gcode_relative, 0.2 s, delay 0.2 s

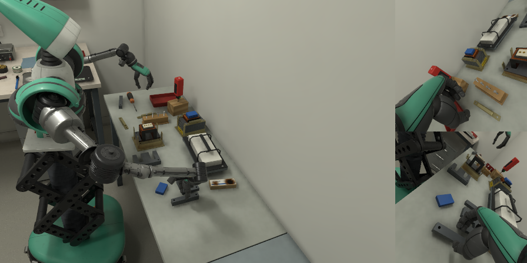R 493 -351 45, 1 -7 -100, -8 99 -7, 27, tips 15 26 124, 23 68 125, 6 68 126, -10 40 66, -21 39 60. L 406 319 194, 1 0 -100, -96 30 -1, 29, tips 15 -25 124, 21 -69 126, 4 -69 125, -12 -70 122, -28 -72 109. Base. Camera 238 -1173 1005, 26 76 -59, 96 -26 8

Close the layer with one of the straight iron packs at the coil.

T1 G91 G1 X-0.1 Y0.3 Z-3.8 A0.0 B0.0 C0.0 S27.2
T2 G91 G1 X0.0 Y0.0 Z0.0 A0.0 B0.0 C0.0 S29.6
